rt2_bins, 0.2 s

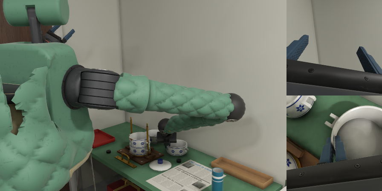R 817 -169 36, 55 20 -81, 34 -94 0, 7. L 655 375 732, 71 -36 60, -20 -93 -32, 110. Camera -752 -838 819, 85 45 -27, 45 -89 -3

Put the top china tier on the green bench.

0 128 128 128 128 128 128 189 128 128 128 128 128 128 0
